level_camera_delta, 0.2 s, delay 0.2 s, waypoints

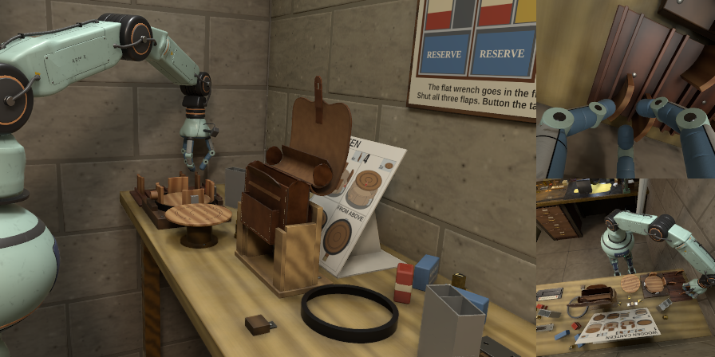R -215 299 1413, 0 100 -1, -95 0 -31, 26, tips 0 -21 147, 18 11 146, -18 10 147. Base. Camera 377, 1 23 97, 100 -4 0

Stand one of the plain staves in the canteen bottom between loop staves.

R501524499500499499487t500508498i493496498m508495497 B499500500
